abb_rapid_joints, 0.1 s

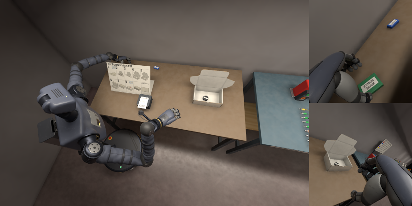R joints 51 29 -5 118 37 -101 15, 573 -257 1213, 40 7 -92, 90 15 40, 47, tips 15 16 124, 21 78 125, 4 78 125, -13 78 122, -27 80 109. L joints 27 80 -41 74 95 -34 4, 531 595 909, 11 -19 -98, -96 -27 -5, 69, tips 15 -5 124, 21 -89 125, 4 -89 125, -12 -89 122, -28 -91 108. Torso joints 731. Base. Camera 406 -525 2022, 13 44 -89, 88 -47 -10
T_ROB_R: MoveAbsJ [51.4,29.1,-4.8,118.4,36.6,-101.2,15.0], vmax, fine, tool0;
T_ROB_R: g_MoveTo 46.8;
T_ROB_R: Set_thumb [14.9,16.1,124.2];
T_ROB_R: Set_index [21.0,77.7,125.0];
T_ROB_R: Set_middle [3.6,78.2,125.1];
T_ROB_R: Set_ring [-12.6,78.2,121.5];
T_ROB_R: Set_little [-27.4,80.0,109.4];
T_ROB_L: MoveAbsJ [26.8,79.9,-40.7,74.0,95.0,-33.8,3.6], vmax, fine, tool0;
T_ROB_L: g_MoveTo 68.8;
T_ROB_L: Set_thumb [15.3,-4.9,123.9];
T_ROB_L: Set_index [20.9,-88.7,125.0];
T_ROB_L: Set_middle [4.0,-88.9,125.3];
T_ROB_L: Set_ring [-12.2,-89.5,121.7];
T_ROB_L: Set_little [-27.6,-90.9,108.5];
Set_torso [730.8];
Set_base [0.0,0.0,0.0];

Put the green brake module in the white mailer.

T_ROB_R: g_MoveTo 47.1;
T_ROB_R: Set_thumb [14.9,15.9,124.2];
T_ROB_R: Set_index [21.0,77.8,124.9];
T_ROB_R: Set_ring [-12.5,78.2,121.5];
T_ROB_R: Set_little [-27.5,80.2,109.4];
T_ROB_L: MoveAbsJ [27.6,79.7,-42.3,73.7,94.8,-32.9,3.6], vmax, fine, tool0;
T_ROB_L: Set_thumb [15.5,-4.6,123.9];
T_ROB_L: Set_index [20.9,-88.1,125.3];
T_ROB_L: Set_middle [4.1,-88.7,125.4];
T_ROB_L: Set_ring [-12.2,-88.4,121.7];
T_ROB_L: Set_little [-27.7,-90.7,108.6];
